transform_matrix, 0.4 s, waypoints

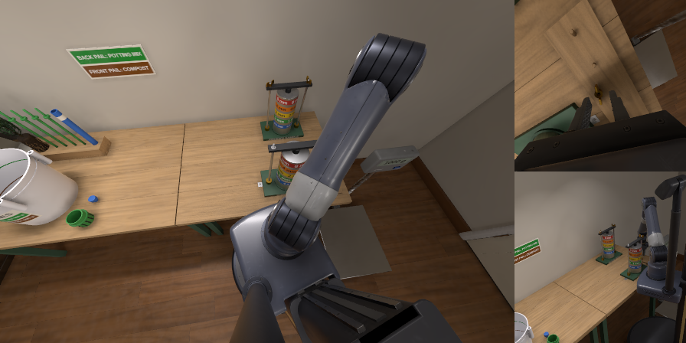R 297 -334 853, 0 0 -100, -51 -86 0, 35. Base. Head -23 61. Camera 1 127 1555, 45 -19 -87, -38 -92 0
matrix: 0.860 -0.510 0.004 0.297 -0.510 -0.860 -0.002 -0.334 0.004 0.000 -1.000 0.853; gripper: 0.035
base: 0.000 0.000 0.000
head: -0.394 1.059

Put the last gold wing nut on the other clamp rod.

matrix: 0.889 -0.457 0.003 0.299 -0.457 -0.889 -0.001 -0.332 0.003 -0.001 -1.000 0.826; gripper: 0.025
